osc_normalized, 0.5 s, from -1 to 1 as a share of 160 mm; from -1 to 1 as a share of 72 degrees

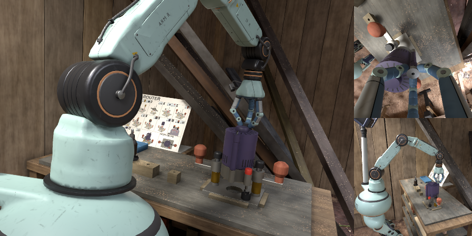R 444 -325 252, 0 0 -100, 21 -98 0, 21, tips 0 -19 145, 16 9 145, -16 10 145. Base. Camera -511 -214 422, 97 13 -18, 15 -98 9

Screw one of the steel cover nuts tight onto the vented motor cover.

[-0.002, -0.001, -0.002, -0.001, 0.001, -0.825, 0.91, 0.000, -0.008, 0.005, 0.000, 0.000, 0.000, 0.000, 0.000, 0.000, 0.000, 0.000, 0.000]
